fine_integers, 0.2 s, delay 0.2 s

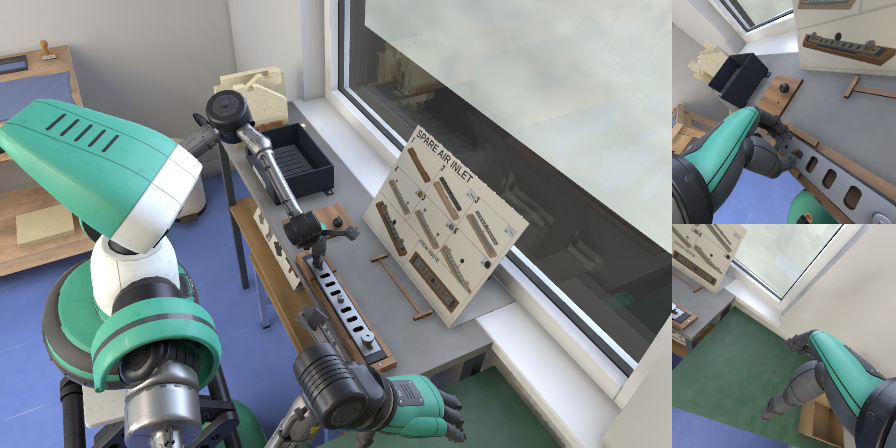R 329 -497 333, 0 0 -100, 100 0 0, 96, tips 15 -12 123, 21 106 124, 4 106 125, -13 107 122, -28 104 102. L 438 92 54, 1 1 -100, -45 -89 -1, 21, tips 15 -28 125, 24 -65 126, 6 -64 125, -10 -40 66, -21 -39 59. Base. Camera 123 -771 981, 29 69 -67, 92 -39 0
32880,-49731,33285,-22214,-22206,18,9600,1493,-1202,12307,2112,10563,12425,394,10632,12533,-1255,10667,12163,-2816,10435,10224,43826,9173,5352,-30428,7298,-174,2149,1475,-2806,12455,2419,-6468,12586,646,-6442,12481,-992,-4010,6585,-2132,-3891,5945,0,0,0

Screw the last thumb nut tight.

32877,-49748,33298,-22222,-22202,3,9600,1492,-1200,12307,2112,10562,12425,393,10631,12533,-1256,10666,12164,-2816,10434,10224,43779,9165,5373,-28355,13262,-112,553,1577,-3750,12230,2281,-6062,12422,645,-6148,12422,-988,-4007,6070,-2035,-3928,5596,3,1,0
